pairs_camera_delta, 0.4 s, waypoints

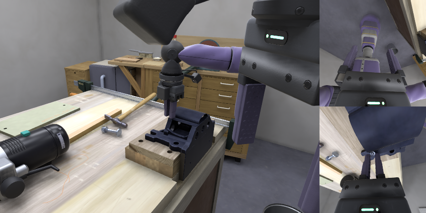R 30 20 673, -3 92 38, 67 30 -67, 11. L 84 35 164, -3 93 38, -21 -37 90, 68. Camera 1313, 3 -93 -38

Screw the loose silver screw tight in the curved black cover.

R: position x=+4 y=+1 z=-2 rotation rx=+0.8 ry=-33.6 rz=-13.9 grip=-3 | L: position x=+0 y=+0 z=+0 rotation rx=+0.1 ry=+0.0 rz=+0.1
